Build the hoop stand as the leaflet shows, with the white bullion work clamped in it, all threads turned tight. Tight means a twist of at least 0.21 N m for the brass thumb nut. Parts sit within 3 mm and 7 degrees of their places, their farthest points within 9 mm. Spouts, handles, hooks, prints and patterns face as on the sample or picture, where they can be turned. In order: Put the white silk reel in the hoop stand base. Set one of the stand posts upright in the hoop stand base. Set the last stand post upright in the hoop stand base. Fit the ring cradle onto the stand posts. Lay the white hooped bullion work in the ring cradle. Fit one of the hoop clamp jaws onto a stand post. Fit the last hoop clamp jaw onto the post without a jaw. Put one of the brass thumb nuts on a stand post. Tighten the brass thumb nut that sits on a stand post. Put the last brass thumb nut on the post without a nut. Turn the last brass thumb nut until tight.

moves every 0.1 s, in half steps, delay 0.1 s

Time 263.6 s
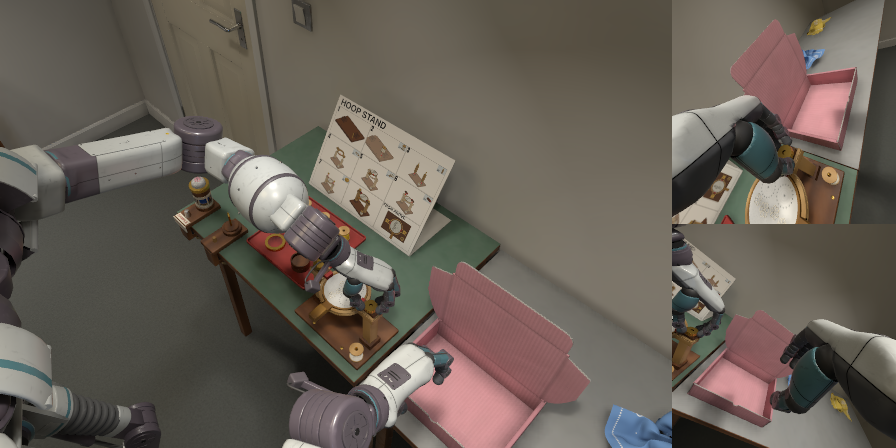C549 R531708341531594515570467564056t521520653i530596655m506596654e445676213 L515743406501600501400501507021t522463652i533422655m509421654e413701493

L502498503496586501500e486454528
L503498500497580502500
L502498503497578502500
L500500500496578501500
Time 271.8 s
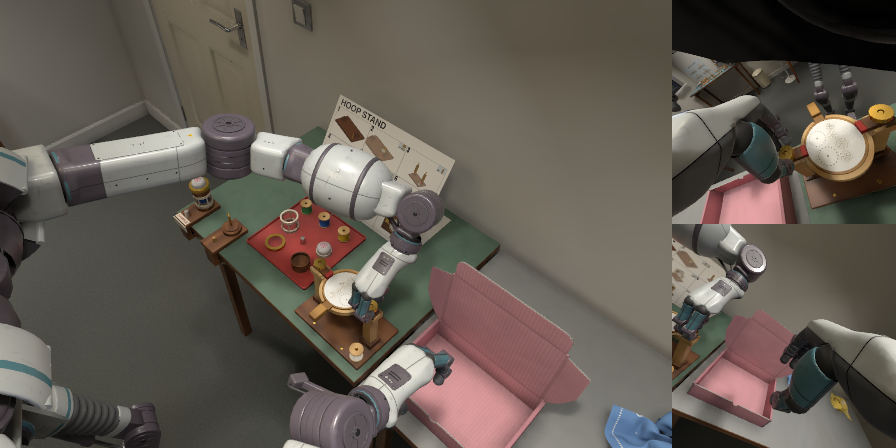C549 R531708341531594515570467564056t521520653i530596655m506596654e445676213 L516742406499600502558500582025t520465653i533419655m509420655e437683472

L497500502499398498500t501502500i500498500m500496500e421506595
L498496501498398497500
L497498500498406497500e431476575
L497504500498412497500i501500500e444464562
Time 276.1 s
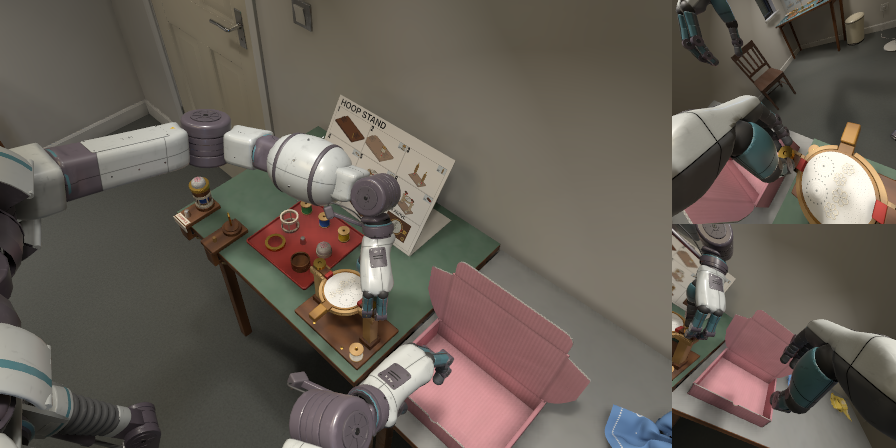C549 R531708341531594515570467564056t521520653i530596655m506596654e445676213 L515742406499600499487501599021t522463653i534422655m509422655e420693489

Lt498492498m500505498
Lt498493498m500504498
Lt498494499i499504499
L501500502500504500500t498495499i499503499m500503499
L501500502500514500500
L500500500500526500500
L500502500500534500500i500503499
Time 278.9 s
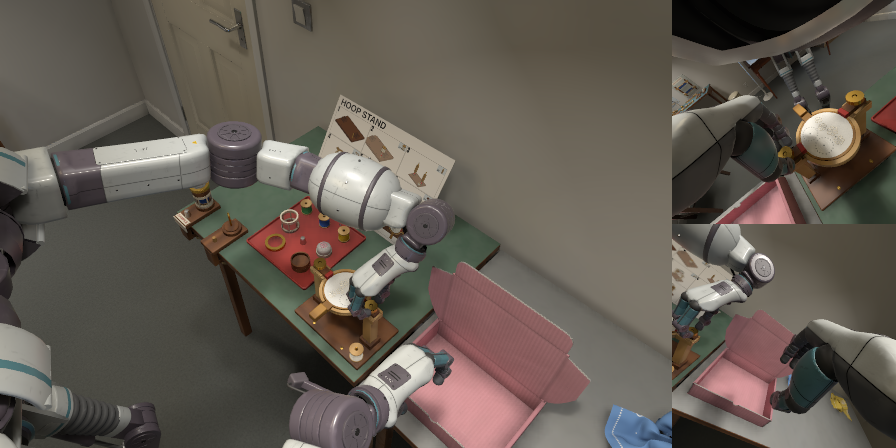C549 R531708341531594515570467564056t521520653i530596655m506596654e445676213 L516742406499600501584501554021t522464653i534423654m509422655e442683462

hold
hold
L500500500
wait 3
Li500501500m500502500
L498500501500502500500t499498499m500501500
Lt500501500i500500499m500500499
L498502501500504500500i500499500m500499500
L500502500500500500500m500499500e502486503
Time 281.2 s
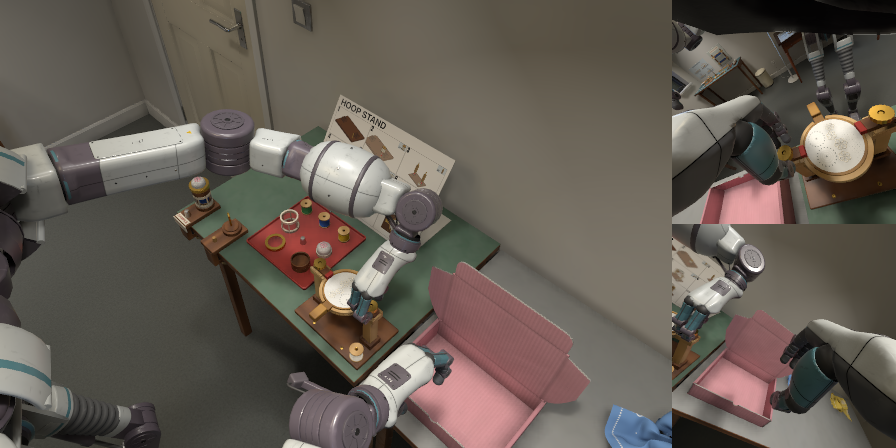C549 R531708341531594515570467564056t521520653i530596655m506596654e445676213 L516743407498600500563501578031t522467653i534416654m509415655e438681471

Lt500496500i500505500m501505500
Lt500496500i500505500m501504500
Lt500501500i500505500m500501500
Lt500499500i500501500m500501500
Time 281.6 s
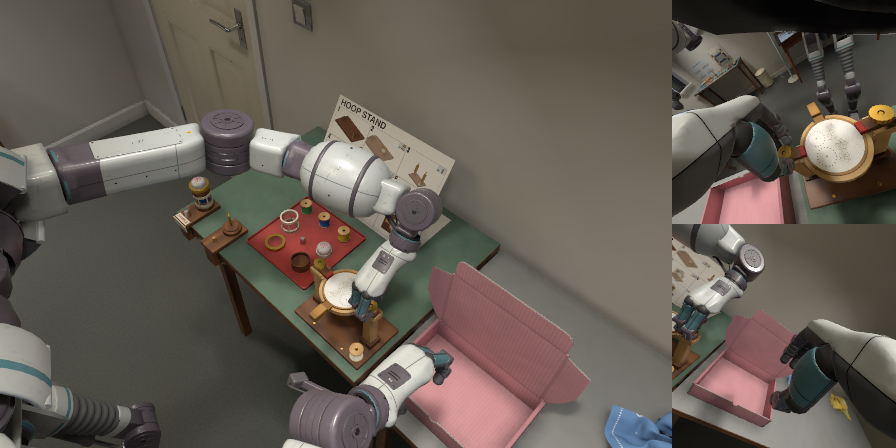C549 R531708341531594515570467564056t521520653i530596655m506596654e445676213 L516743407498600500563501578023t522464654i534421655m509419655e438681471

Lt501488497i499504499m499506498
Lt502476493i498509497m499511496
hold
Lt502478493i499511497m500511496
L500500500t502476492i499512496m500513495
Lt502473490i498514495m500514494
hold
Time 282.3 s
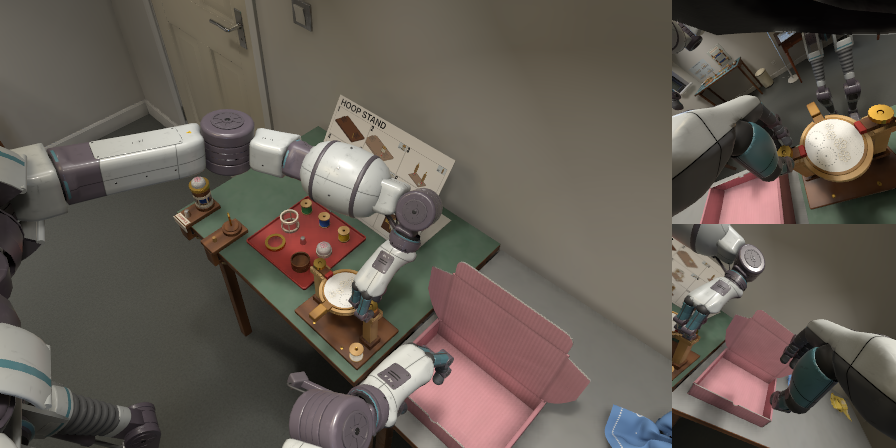C549 R531708341531594515570467564056t521520653i530596655m506596654e445676213 L516743407498600500563501578019t522461653i534423654m509420654e438681471

hold
L500500500500510500500i498513496
L500500500500520500500
L502500499500526500500
L500500500500528500500t503470489i497515495m499515494
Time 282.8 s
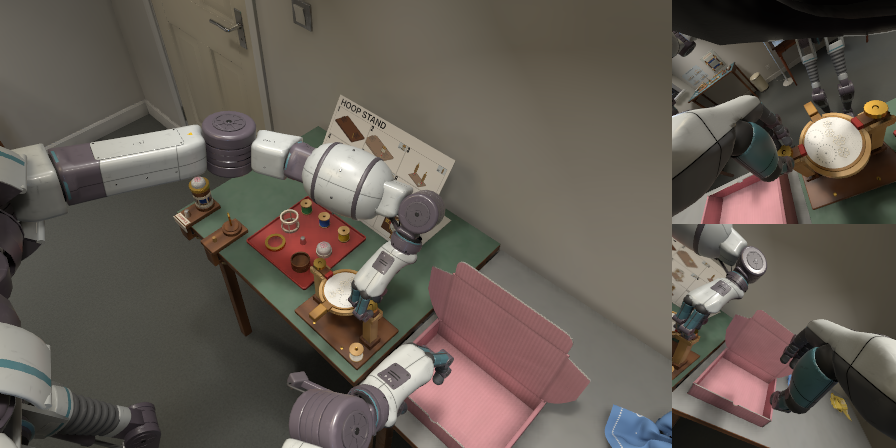C549 R531708341531594515570467564056t521520653i530596655m506596654e445676213 L516743407499600500569501572019t522461653i534423655m509421654e439681469

L500502500500528500500t502470489
L500502500500528500500
L500502500500528500500t500470489
L500502500501528502500
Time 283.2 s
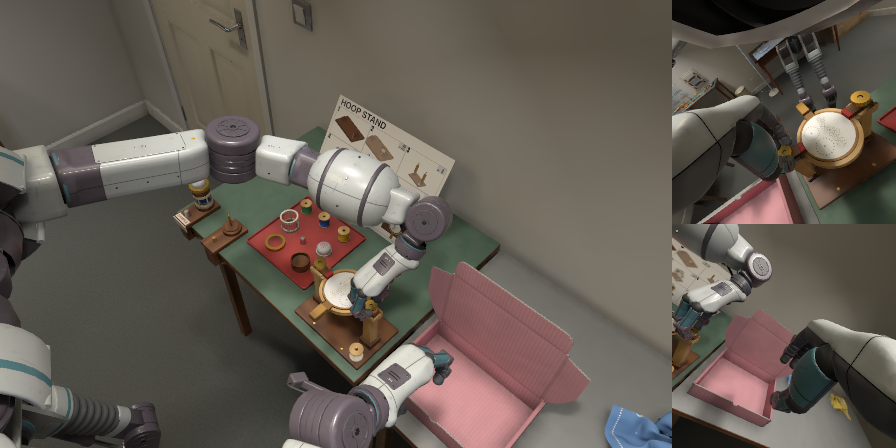C549 R531708341531594515570467564056t521520653i530596655m506596654e445676213 L516743407499600500581501558019t525461653i534422655m509422654e442681464

L501502502503526500500
L502502499502526499500e514486479
L500500500500520500500
L500502500500514500500t498470489m499513495e509484488
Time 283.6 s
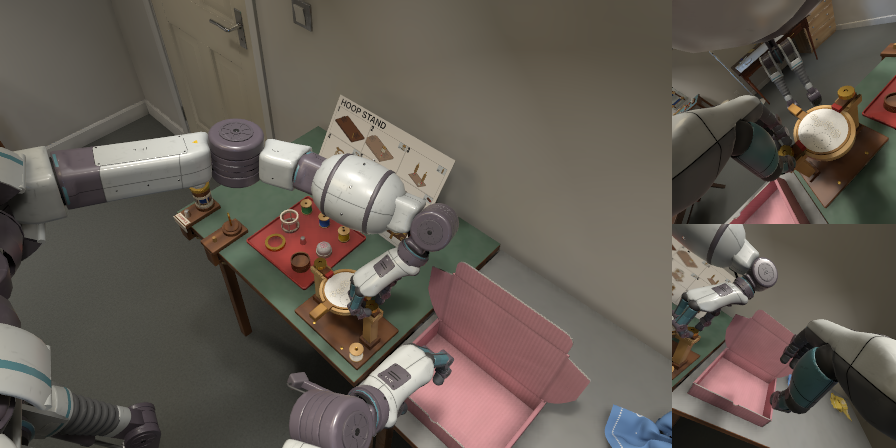C549 R531708341531594515570467564056t521520653i530596655m506596654e445676213 L516743406499600501590501543018t525461653i534422655m509422654e444679459

L501502502500510500500
L501500502500510500500e505484494
L500502500500510500500e507488492
L500502500500510500500t496470489m500512495e505486494
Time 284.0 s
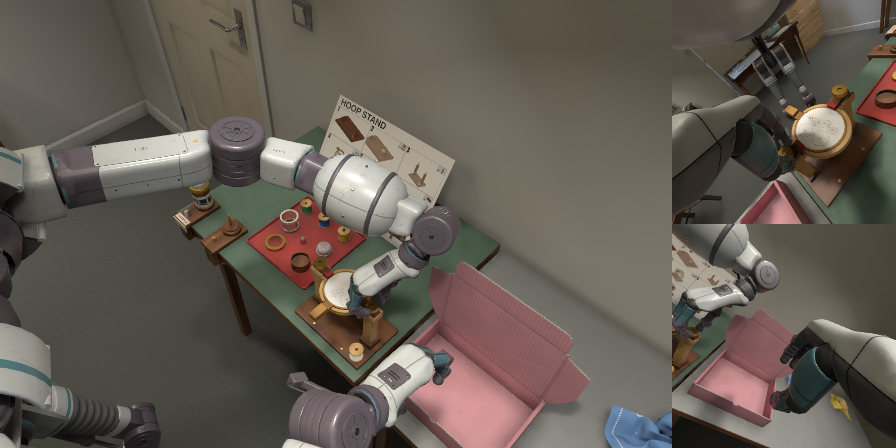C549 R531708341531594515570467564056t521520653i530596655m506596654e445676213 L516743407499600501593501536018t525461653i534422655m508423654e446676457

L500502500500510500500
L500502500500510500500
L501502502500510500500
L501502502500510500500
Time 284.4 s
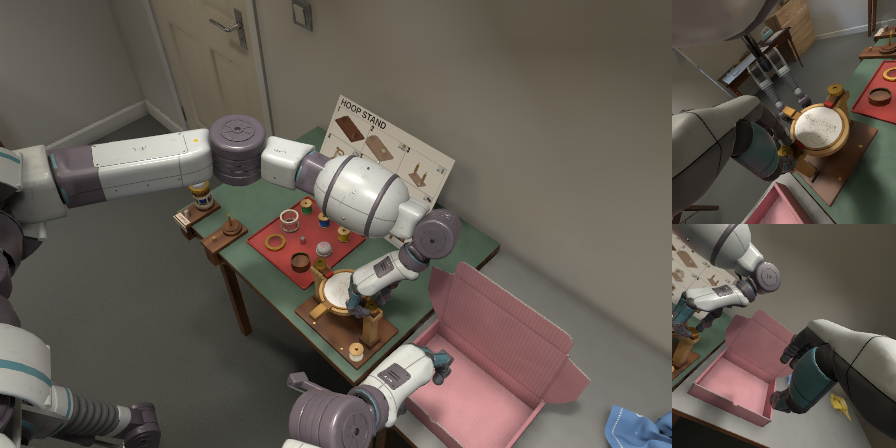C549 R531708341531594515570467564056t521520653i530596655m506596654e445676213 L516743406499600501595501531018t525461653i534422655m508423654e447675456

L500502500500510500500t495471489i498516494
L500502500500512500500
L500502500500512500500
L502502499500510500500
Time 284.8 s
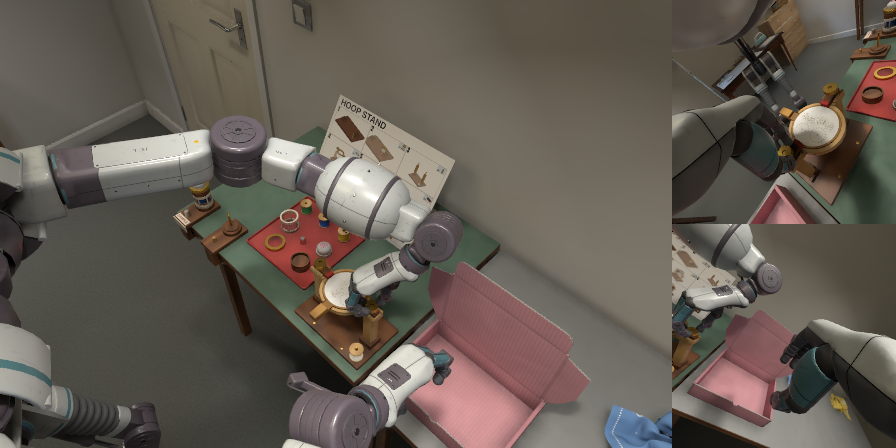C549 R531708341531594515570467564056t521520653i530596655m506596654e445676213 L516743407499600501597501524018t525461653i534423654m508423654e447675455

L502502499502510499500
L500500500502510499500t494471489e504490495
L500500500500510500500
L500502500500512500500e505484494
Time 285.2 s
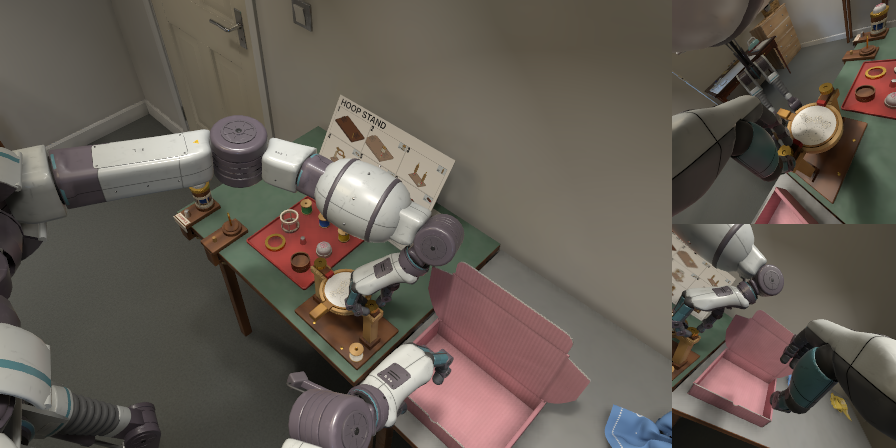C549 R531708341531594515570467564056t521520653i530596655m506596654e445676213 L516743407499600501598501518018t525461653i534423654m508423654e448674454

L500502500500518500500e509476488
L502500499500522500500
L502500499500516500500t493471489i497514495
hold
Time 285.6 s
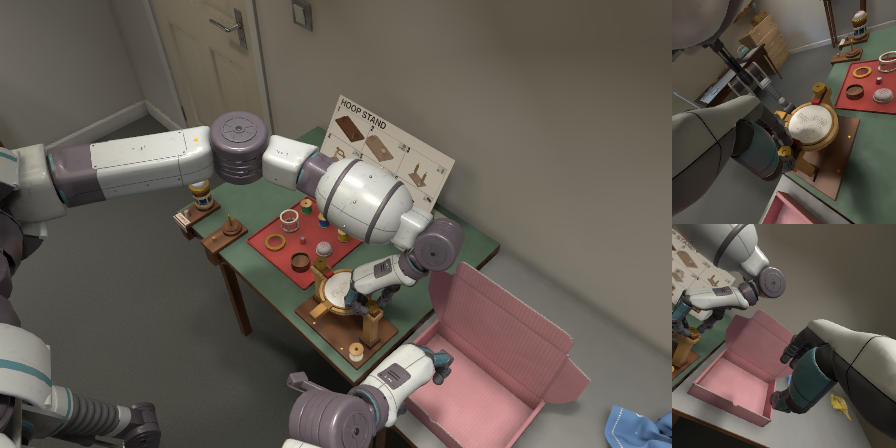C549 R531708341531594515570467564056t521520653i530596655m506596654e445676213 L516743406499600501600501507017t525461653i534423654m508422654e449670452

L500500500500500500500
hold
Lt492472489
hold
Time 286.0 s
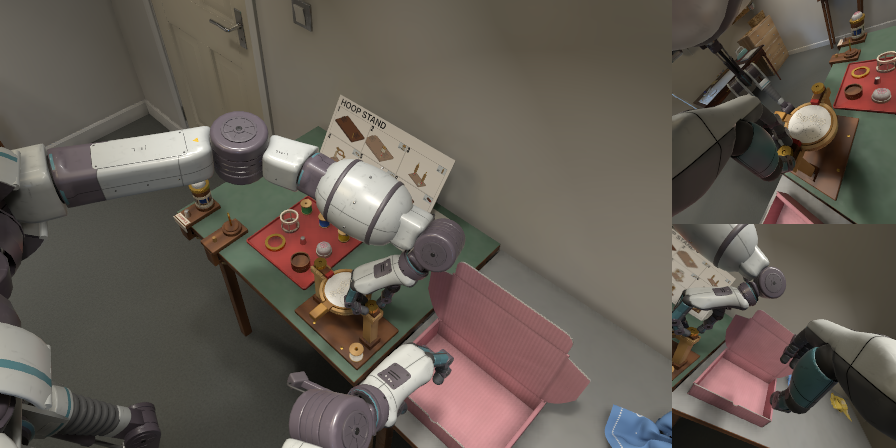C549 R531708341531594515570467564056t521520653i530596655m506596654e445676213 L516743407499600501600501507017t524461653i534423654m508422654e449670452

hold
Lt495473490
Lt496487496i499507498m501506498
Lt501500500i499500500m500501500
Lt500501500i500499500m500499500
hold
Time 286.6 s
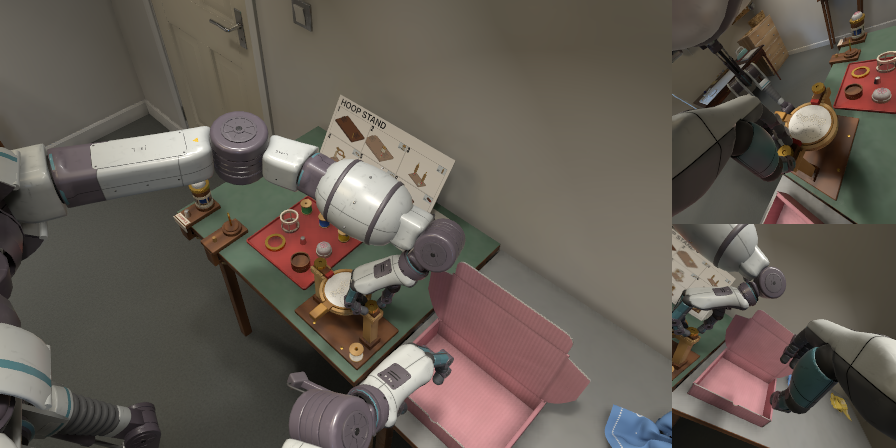C549 R531708341531594515570467564056t521520653i530596655m506596654e445676213 L516743406499600501600501507020t525462653i534422655m508422654e449670452

Lt499500500i500500499m500499500
Lt499501500i500499500m500498500
Lt498506500i500495500m500494500
Lt497508499i499492500m501492499
Lt497507500m501493500
Lt498503500i499497500m501498500
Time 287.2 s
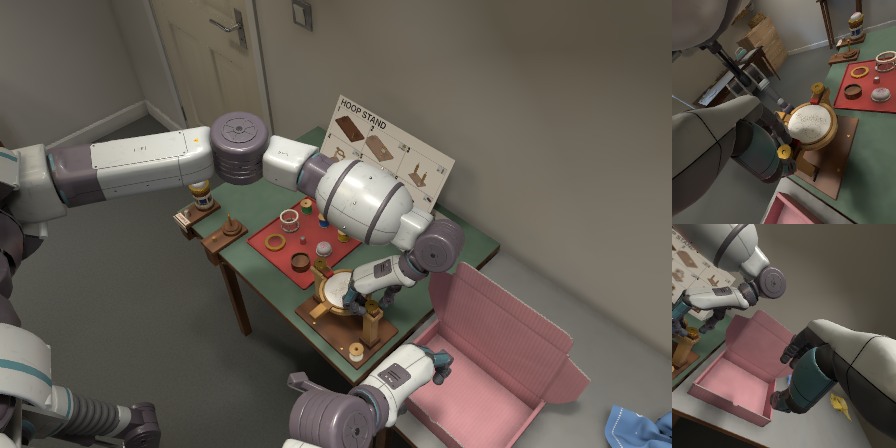C549 R531708341531594515570467564056t521520653i530596655m506596654e445676213 L516743406499600501600501507031t523467653i534416654m508415654e449670452

hold
hold
hold
L500484500
L500466503
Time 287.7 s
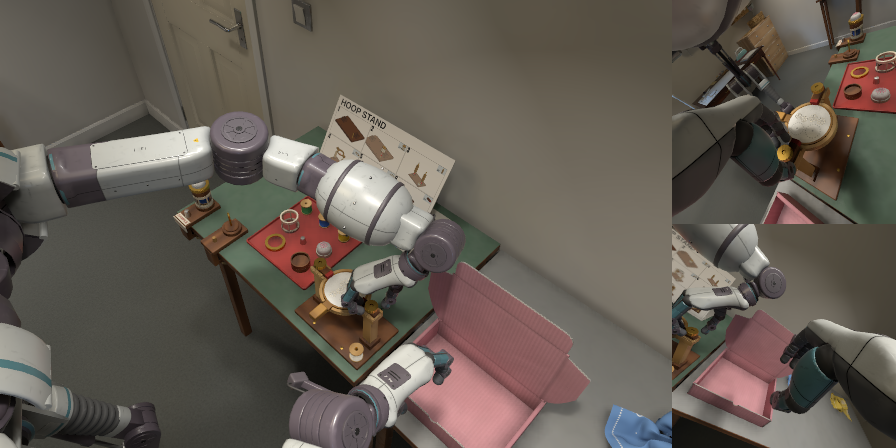C549 R531708341531594515570467564056t521520653i530596655m506596654e445676213 L516743406499600501600501507037t522471653i533413654m509413654e449670452

L494448512502500496500
L485444524501500492500e484444545
L470442546505500486500e467422573
L458444564505500484500e452424592
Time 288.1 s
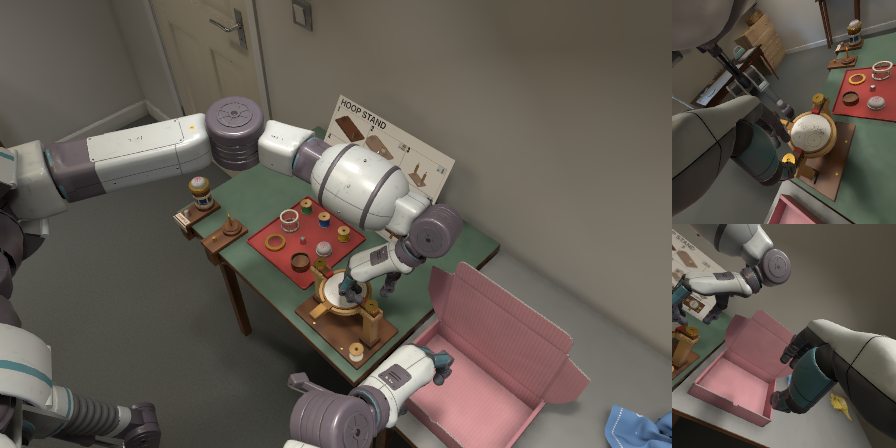C549 R531708341531594515570467564056t521520653i530596655m506596654e445676213 L515733409503600502600497506037t522471653i533413654m509413654e447664457

L450448576505500481500e440442603
L451454580505500481500e434456601
L454460575505500484500e435462587
L461468565505500486500e442470572
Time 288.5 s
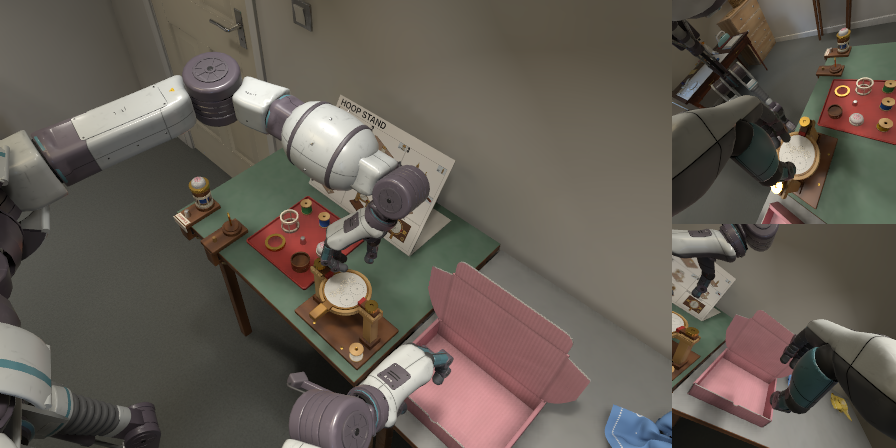C549 R531708341531594515570467564056t521520653i530596655m506596654e445676213 L506723425517598507598482506037t522471653i533413654m509413654e436651476

L466476551503500490500e454480555
L475482539502500493500e465486539
L487486522
hold
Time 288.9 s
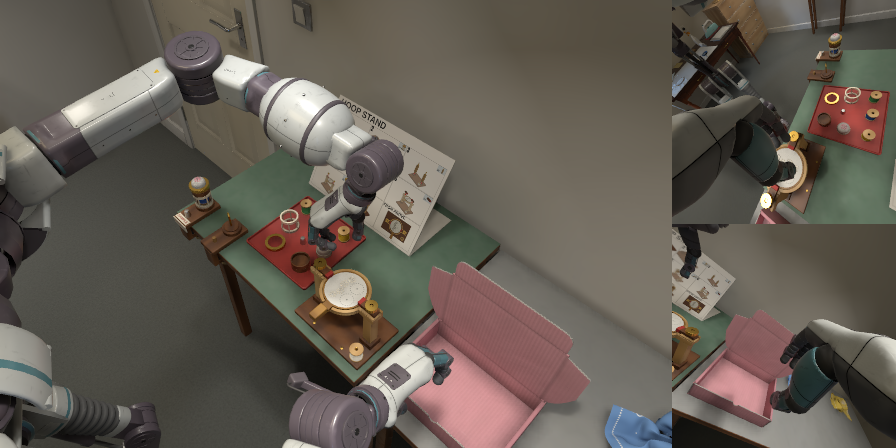C549 R531708341531594515570467564056t521520653i530596655m506596654e445676213 L500718434525597509597475505037t522471653i533413654m509413654e426646489

L500504500
hold
hold
hold
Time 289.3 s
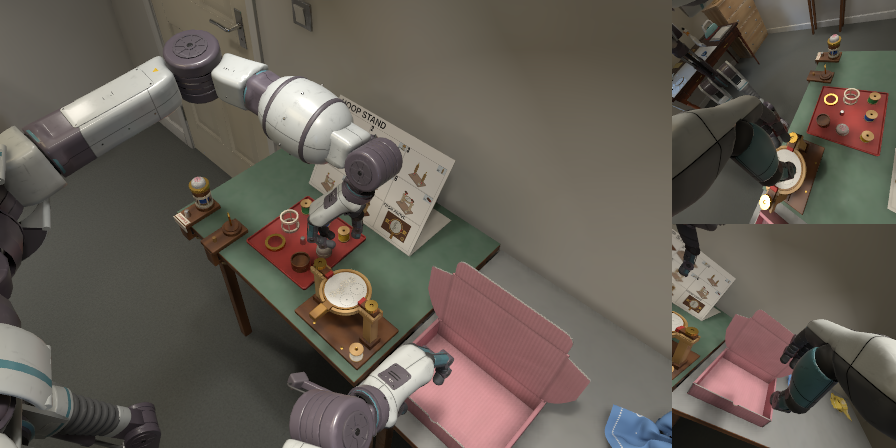C549 R531708341531594515570467564056t521520653i530596655m506596654e445676213 L500718435524597509597475505037t522471653i533413654m509413654e425646490

hold
hold
hold
hold
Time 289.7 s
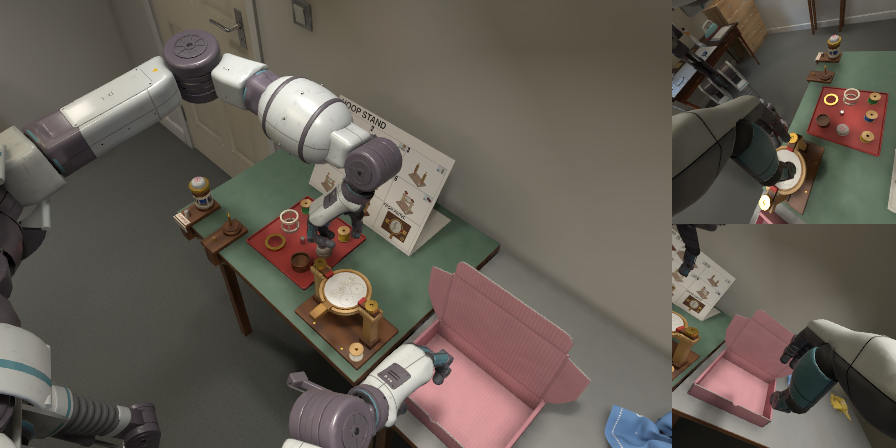C549 R531708341531594515570467564056t521520653i530596655m506596654e445676213 L500718435524597509597475505037t522471653i533413654m509413654e425646489

hold
hold
hold
hold
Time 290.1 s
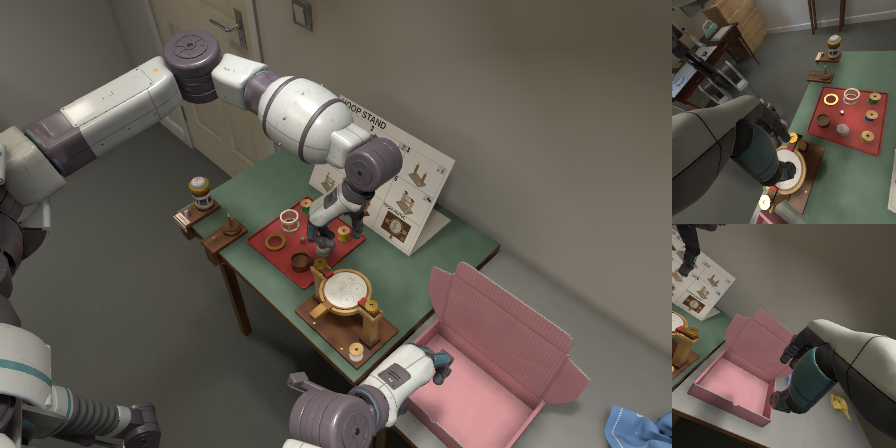C549 R531708341531594515570467564056t521520653i530596655m506596654e445676213 L500718435524597509597476505037t522471653i533413654m509413654e425646489

hold
hold
hold
hold
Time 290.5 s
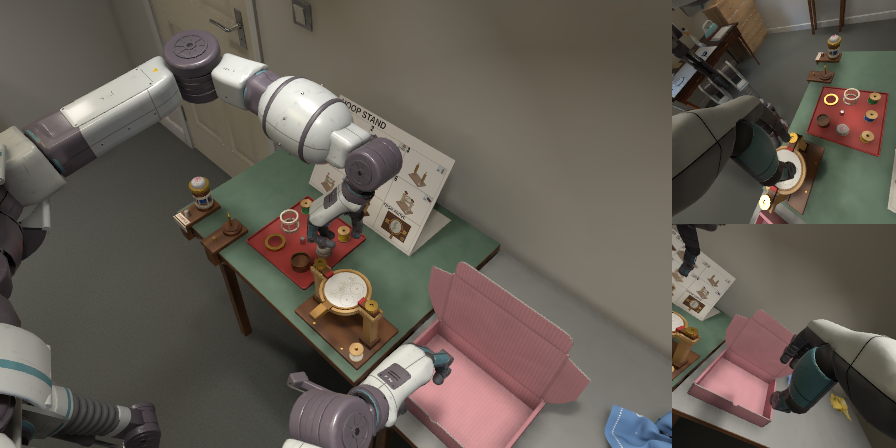C549 R531708341531594515570467564056t521520653i530596655m506596654e445676213 L500718435524597509597475505037t522471653i533413654m509413654e425646489

done
